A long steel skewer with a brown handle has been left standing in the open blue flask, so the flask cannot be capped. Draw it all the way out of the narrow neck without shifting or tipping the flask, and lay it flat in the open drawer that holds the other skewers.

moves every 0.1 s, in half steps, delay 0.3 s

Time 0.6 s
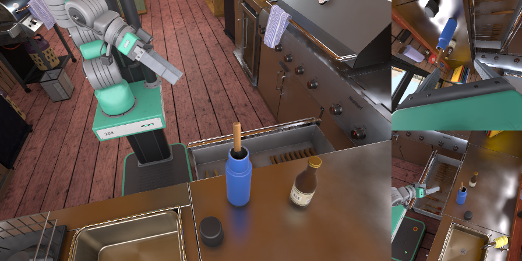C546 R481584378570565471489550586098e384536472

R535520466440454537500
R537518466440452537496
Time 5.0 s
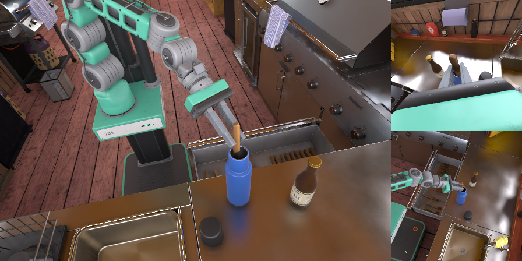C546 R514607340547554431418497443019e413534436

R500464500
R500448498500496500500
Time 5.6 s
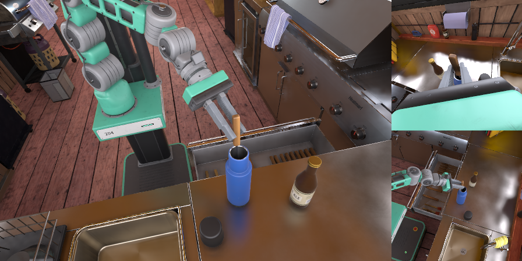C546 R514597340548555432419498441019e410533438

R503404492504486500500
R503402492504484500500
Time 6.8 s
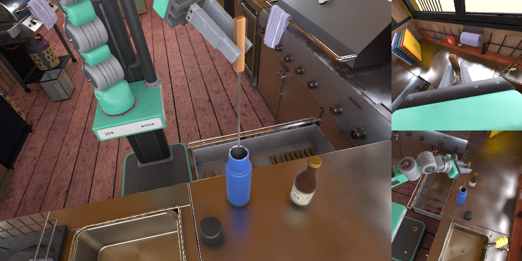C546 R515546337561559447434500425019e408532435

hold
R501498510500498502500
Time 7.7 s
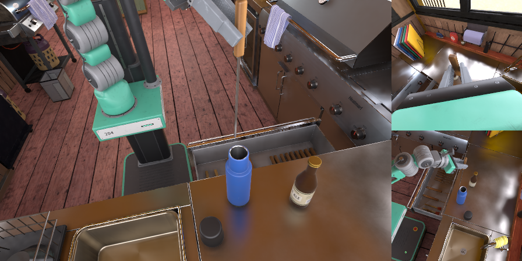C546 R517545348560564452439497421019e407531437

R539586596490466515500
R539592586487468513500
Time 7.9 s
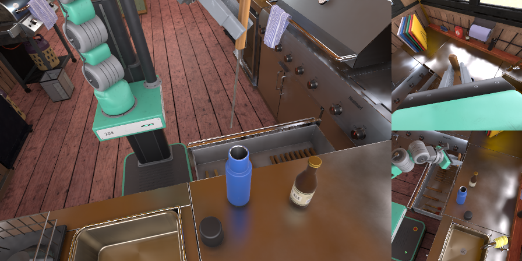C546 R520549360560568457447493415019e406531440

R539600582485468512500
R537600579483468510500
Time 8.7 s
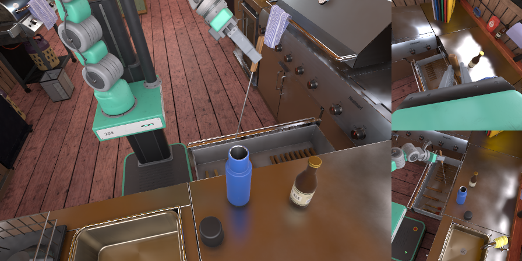C546 R536588394564571469492466406019e404532443

R530608571479470508500
R528610569479468508500
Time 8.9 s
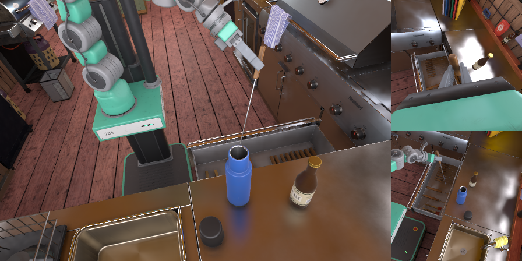C546 R539599402564571471504460409019e408532443

R528608569481468508500
R526608570481468506500
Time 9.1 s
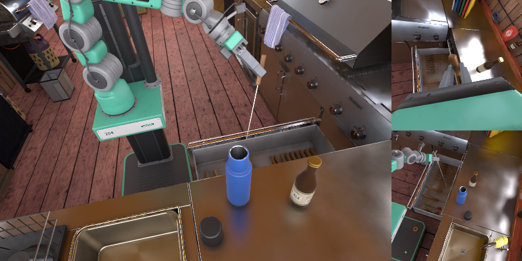C546 R542610409565571473515453413019e412534443

R525608568479468506500
R523610566477468509500
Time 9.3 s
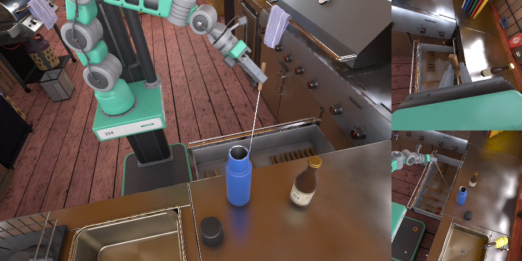C546 R545621416566571475526447419019e418535444

R523614564477468509500
R521616560477466511500
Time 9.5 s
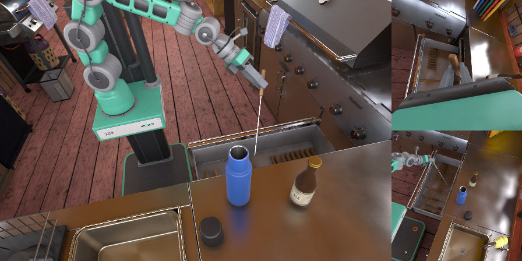C546 R548632423567571477536442427019e424538445

R518618554477466513500
R517616548477466513500
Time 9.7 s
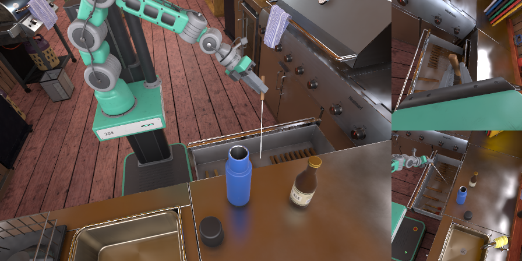C546 R550644430567571478546438436019e432542447

R512616539477468515500
R509604529480472516500
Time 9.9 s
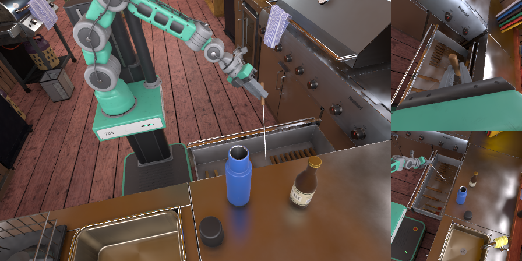C546 R553655436566572480555435448019e439547449

R506588517484478516500
R503570510487482513500
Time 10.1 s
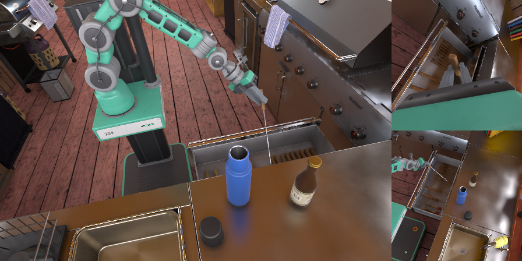C546 R554668441565574482564434460019e446553451

R500544504493486509500
R500526502495492507500
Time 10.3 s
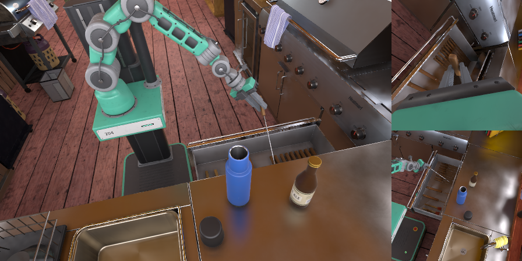C546 R555676443563576483570435469019e449556452

R500512500498496502500
hold
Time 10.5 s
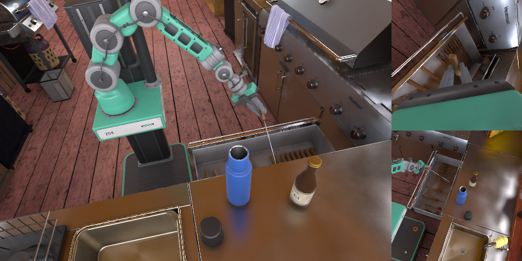C546 R555684444560578483575438477019e453561453

R498500498500500500500
hold
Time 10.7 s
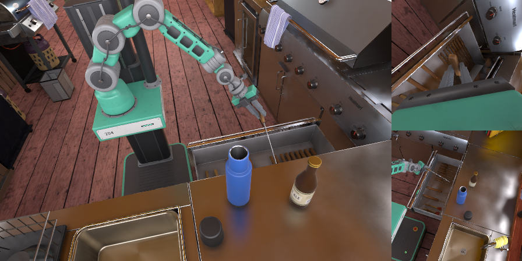C546 R555687445558579483577439481019e455563453

hold
R500500500
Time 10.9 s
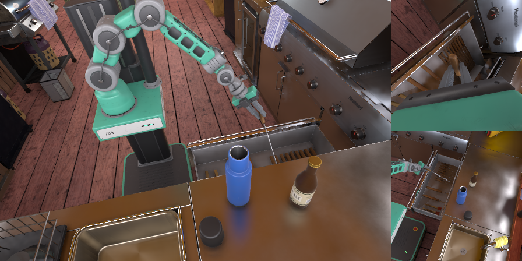C546 R555687445559579484577439481019e455563453

R500508500e504506500
R500526500e508520501
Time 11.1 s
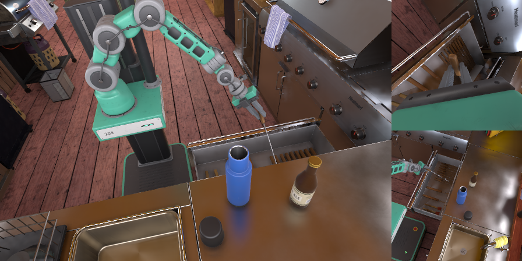C546 R555688445558579484577439481019e455563453

R500536500e508528501
R500530500e504526500
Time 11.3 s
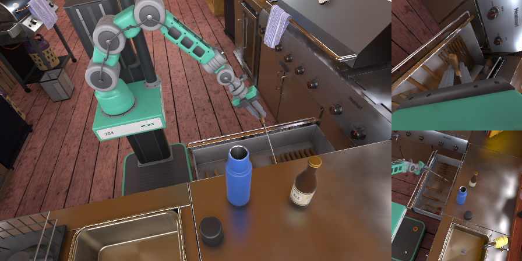C546 R555688445558579484577439481019e455563453

R500518500e500518500
R498514500e498516500
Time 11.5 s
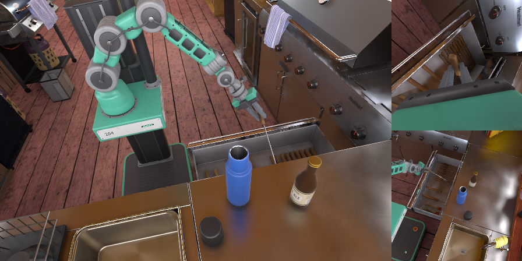C546 R555692445558580484577439481019e457566453

R498518500e500518500
R498516500e500518500
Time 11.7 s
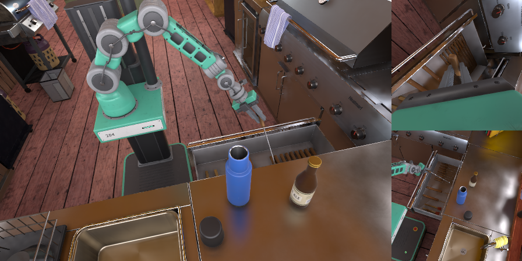C546 R555694445559579484577439481019e457568453

R500516500e500516500
R500514500e500516500
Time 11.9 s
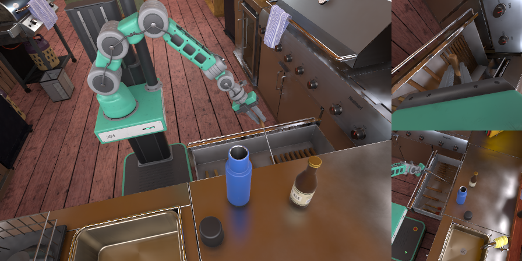C546 R555696445558579484577439481019e457570453

R500516500e500516500
R500514500e500516500
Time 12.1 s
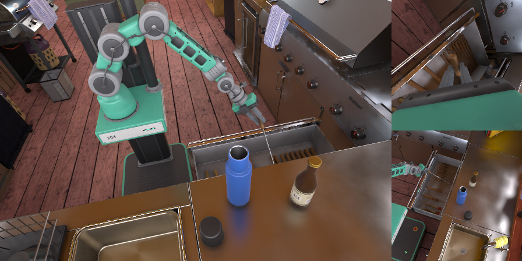C546 R555698445558579484577439481019e457572453

R500516500e500516500
R500516500e500516500
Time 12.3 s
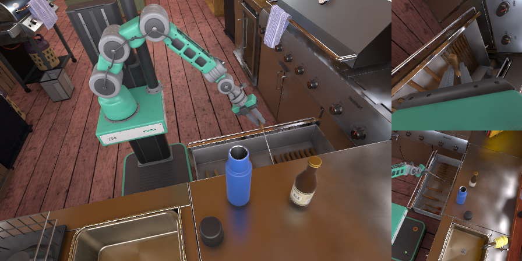C546 R555699445558579484577439481019e457573453

R500514500e500516500
R500514500e498514498
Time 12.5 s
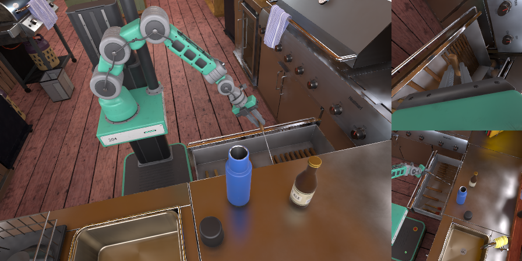C546 R555701445558579484577439481019e457575453

Re496512498
Re494508499
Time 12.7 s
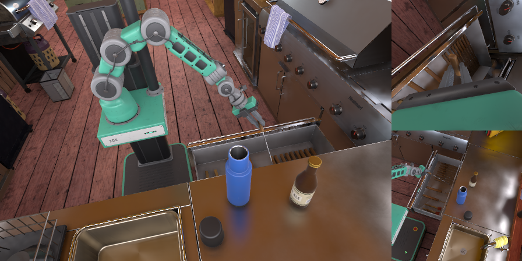C546 R555703445558579484577439481019e457577453

hold
hold
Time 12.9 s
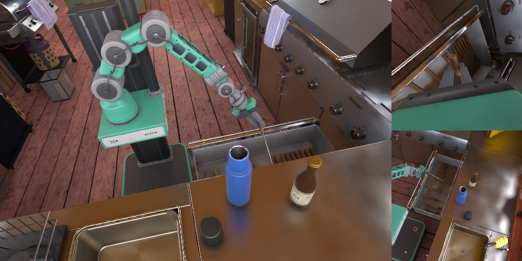C546 R555704445558579484577439481019e456578453

hold
R500504496498498502500
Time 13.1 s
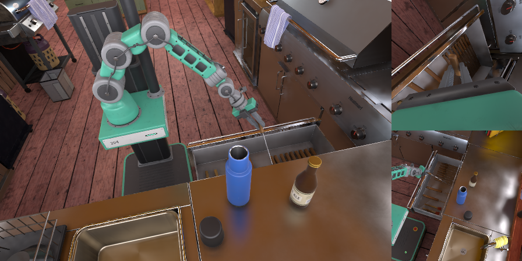C546 R555704445558579484577439481019e456579453

R501508492497496506500
R502516486491494513500
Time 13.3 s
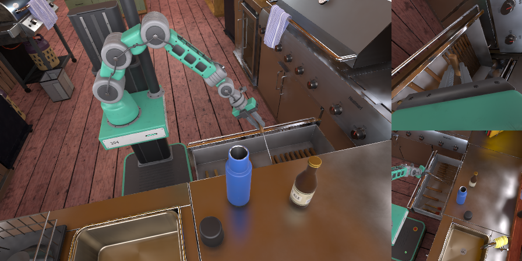C546 R555704445558579484577439481019e456579453

R504526477488492519500
R505536469482490524500
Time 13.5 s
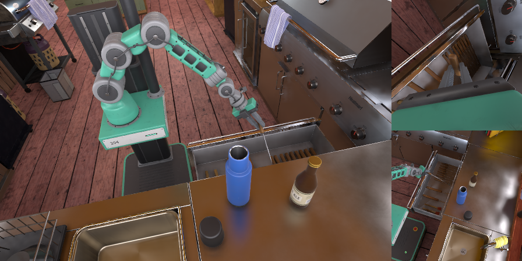C546 R555704444558580484578440482019e456579453

R508544461481488526500
R507550457479486528500
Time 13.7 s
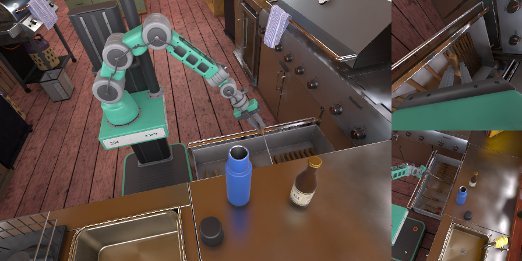C546 R556707442552583482583445488019e458581452

R509558453481486530500
R509566451481486528500
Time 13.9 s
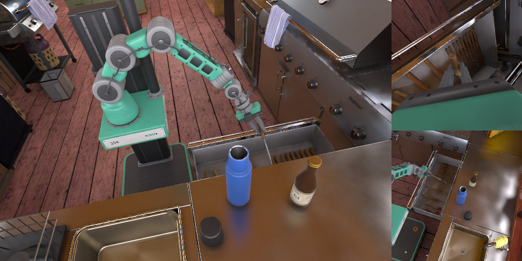C546 R557711438545586478588453495019e462586452

R511576451481488526500
R509582455484488522500
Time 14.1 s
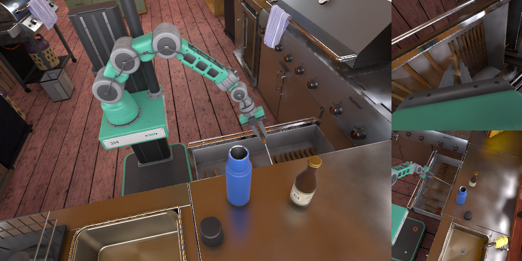C546 R557717433537589474593463502019e466592451

R510582461488490517500
R507576469489494511500
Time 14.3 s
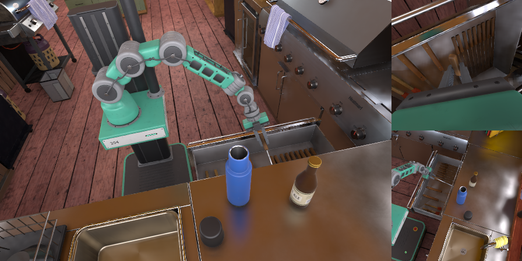C546 R559725428529591470596472509019e470602451

R506570477493496507500
R506562485496498502500
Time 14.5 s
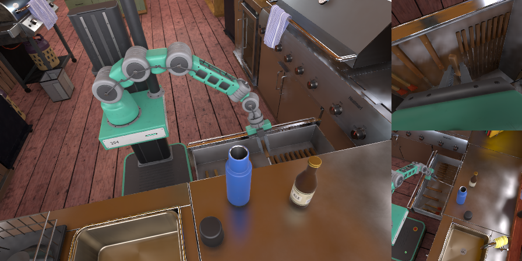C546 R559733424524591467597480513019e473612450

R505554487498498502500
R503544494
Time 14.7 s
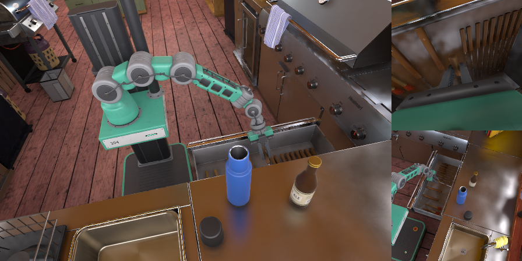C546 R560739422521591465597483515019e474617450

R502538496
R502536498500500498500
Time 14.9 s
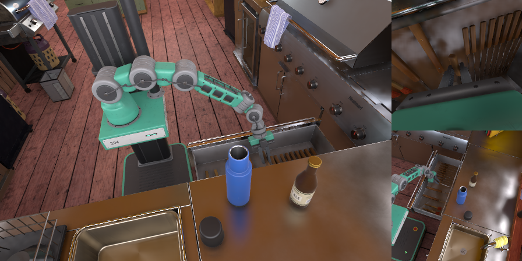C546 R561747420520591464598485516019e474629449

R500540500
R500540500
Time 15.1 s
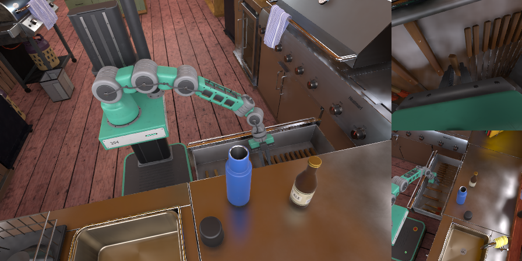C546 R561750419520590463597485516019e474633450

R498536500
R500524500
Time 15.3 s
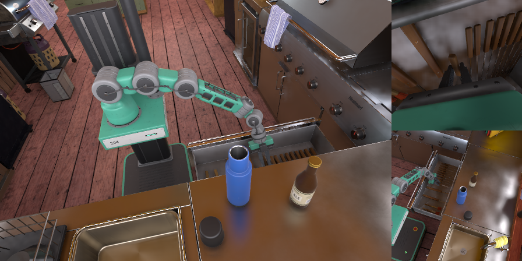C546 R561754419521590461597484516020e474638450

R500516502
R502508500
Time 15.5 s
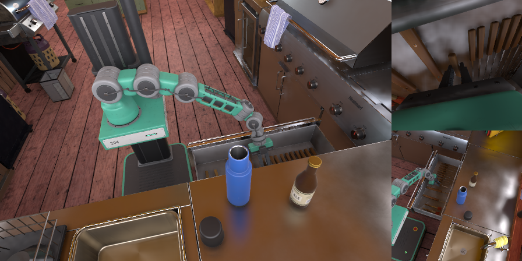C546 R561757419521591463597484516019e473642449

hold
hold
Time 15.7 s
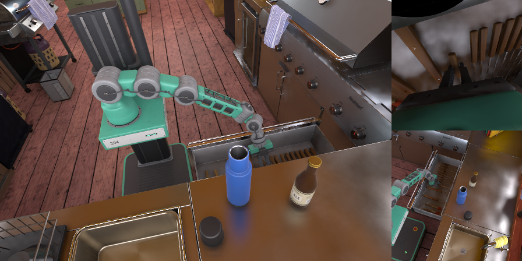C546 R561759419521591463597484516019e473644449

hold
R500500502502500500513
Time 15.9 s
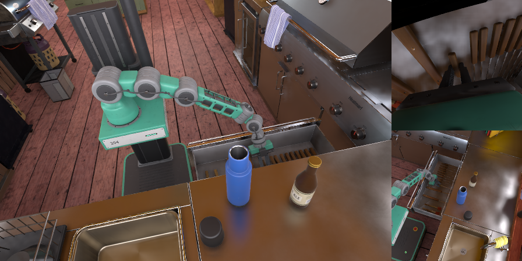C546 R561760419521591463597484516018e472645449

hold
hold
hold
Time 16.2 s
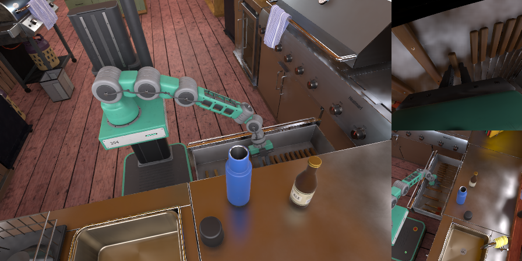C546 R561760419521591463597484516018e472645449

hold
hold
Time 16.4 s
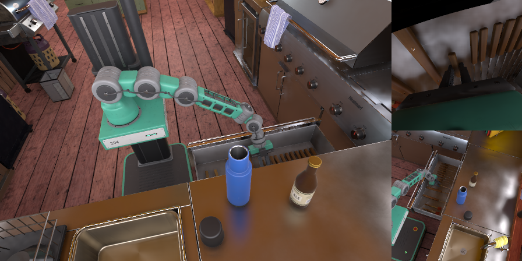C546 R561760419521591463597484516026e473645449

hold
R498492500
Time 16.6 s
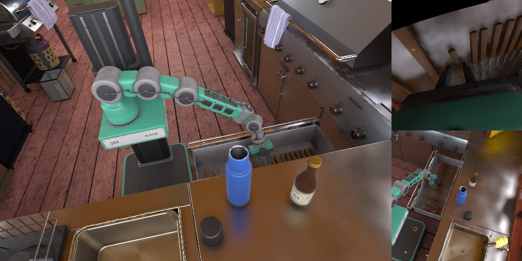C546 R561760419521591464597484516031e473645449

R498482500
R500464500
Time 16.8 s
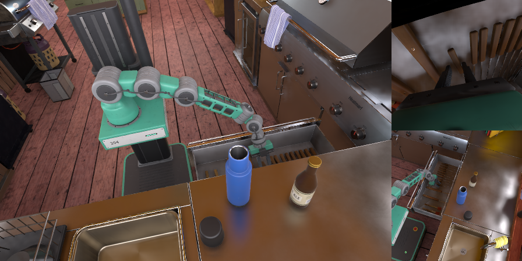C546 R561760419521591464597484516031e473645449

R500450500500500500540
R502428500500500498540
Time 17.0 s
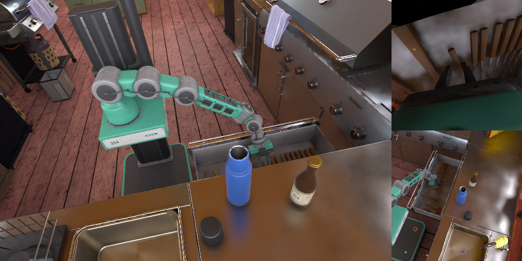C546 R561758419521591464597484516031e473642449

R498416500501500494540
R494404503502500486540
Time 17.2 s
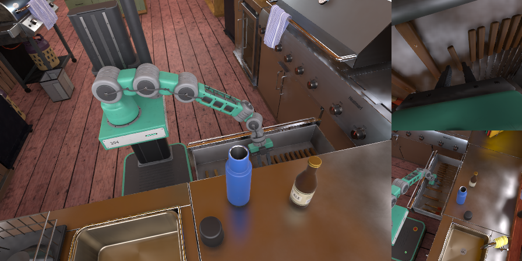C546 R561753419521591464597484516031e474636449

R485398506504500477540
R479400508505500473540
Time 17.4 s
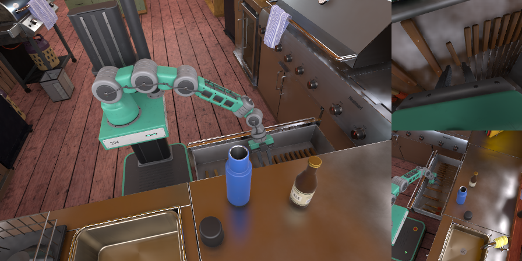C546 R561747419522591464597483516031e474631449

R475402509505500473538
R469404511505502475500
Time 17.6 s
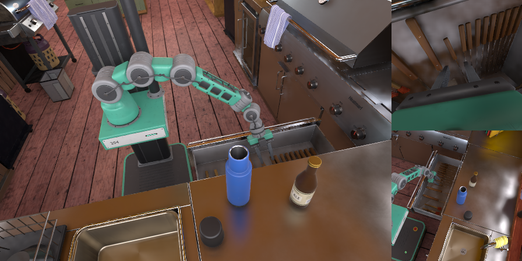C546 R560735420530589465595474516052e472611448

R465408512504500477500
R467416512502500484500
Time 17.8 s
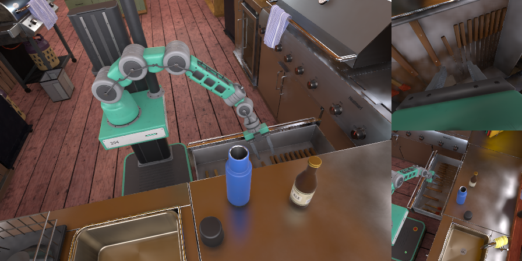C546 R557725421539586467592464516070e468599448

R471432507501500490500
R481452506
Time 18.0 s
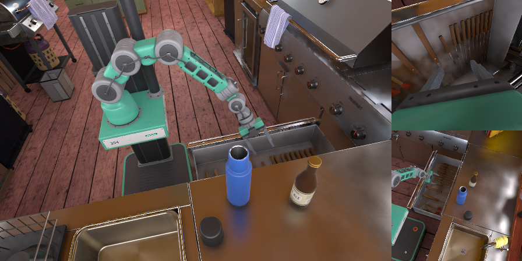C546 R554715422546583468589456515088e463588448

R486472503
R496486500
